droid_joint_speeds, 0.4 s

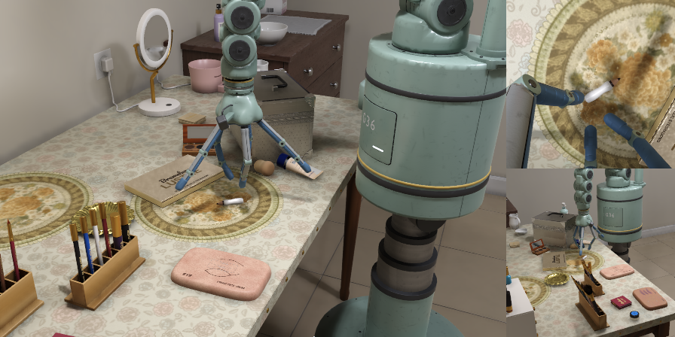R joints 11 17 -2 29 10 5 77, 421 -69 66, 0 0 -100, -8 -100 0, 32, tips 0 -23 191, 136 -44 168, 13 18 191, -13 18 192, -138 -45 166. Torso joints 207. Camera 782 927 623, -33 -83 -45, -93 36 1

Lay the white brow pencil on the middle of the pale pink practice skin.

[0.03, 0.07, -0.01, -0.05, 0.02, 0.00, 0.02, 0.82, 0.000, 0.000, 0.000, 0.000, 0.000, 0.000, 0.000, 0.000, 0.000, 0.000, 0.000, 0.000, 0.000, 0.000, 0.000, 0.000]
